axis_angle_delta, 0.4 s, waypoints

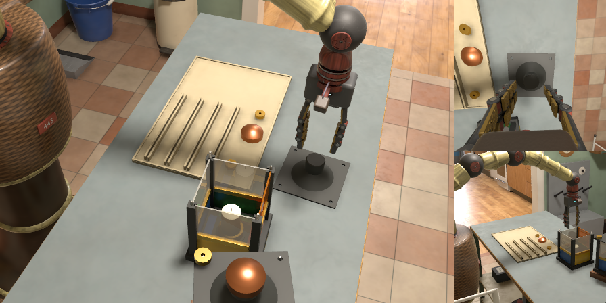R 806 206 120, 0 -1 -100, 99 15 0, 58. Base. Camera 977 -569 881, -31 62 -72, 88 47 2

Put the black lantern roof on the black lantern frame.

position: 0.1 0.1 -6.6; rotation: 0.64 -0.75 0.16 0.5
base: 0.0 0.0 0.0
